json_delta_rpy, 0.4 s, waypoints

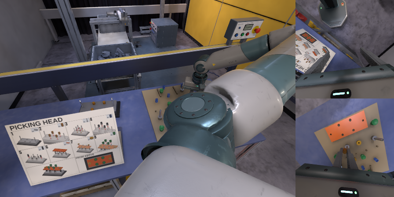R 118 -677 135, -1 0 -100, 99 17 -1, 17. L 499 155 367, 0 0 -100, 0 100 0, 128. Base. Head -62 45. Camera 91 -74 719, 33 -63 -70, -89 -46 0

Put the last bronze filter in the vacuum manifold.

{"right": {"position": {"x": 149.9, "y": 67.3, "z": -0.1}, "rotation": {"roll": -0.1, "pitch": -0.6, "yaw": 13.1}, "grip": 0.00}, "left": {"position": {"x": -0.3, "y": 0.0, "z": -0.1}, "rotation": {"roll": -0.1, "pitch": -0.1, "yaw": 0.0}}}
